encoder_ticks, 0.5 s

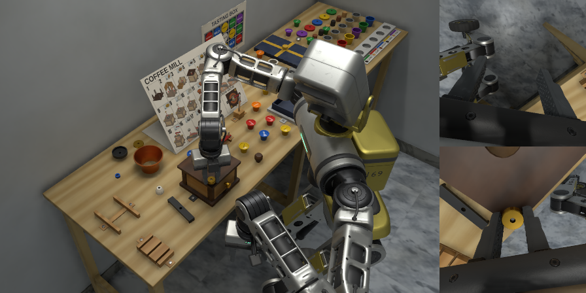R joints 102 29 -101 114 -82 81 168, 365 -68 119, 0 0 -100, -99 -11 0, 26. L joints 83 72 -64 134 -78 105 138, 301 260 183, 0 0 -100, 97 -26 0, 63. Torso joints 324. Base. Camera 430 829 1140, -7 -71 -70, -99 10 0
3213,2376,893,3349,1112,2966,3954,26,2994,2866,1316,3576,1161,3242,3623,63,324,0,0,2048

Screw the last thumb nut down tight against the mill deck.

3212,2377,893,3350,1111,2966,3955,41,2994,2866,1316,3576,1161,3242,3623,63,324,0,0,2048
